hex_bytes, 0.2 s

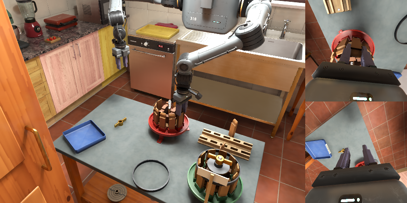R -188 629 1277, 0 100 0, 72 0 69, 40. L 154 741 962, 0 100 0, -72 0 -69, 33. Base. Camera 1731, 0 58 82, 100 0 0

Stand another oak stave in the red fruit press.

800800800800800800944801805839800800800FFF800800800
